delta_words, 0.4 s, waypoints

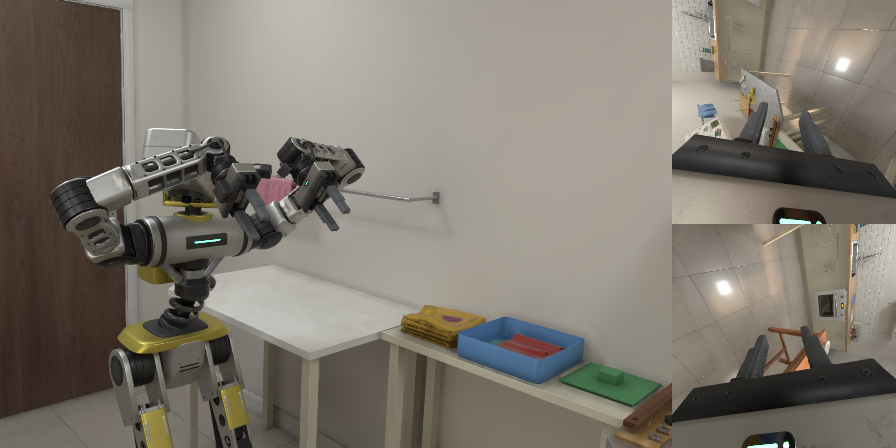R -145 192 1155, 53 61 -59, 41 -79 -46, 46. L 13 192 1295, 53 62 -58, -41 78 46, 45. Base. Camera 649, 1 16 99, 100 -4 0

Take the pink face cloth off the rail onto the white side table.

R up 1 L left 1 up 1 tipaway 0 B373500500
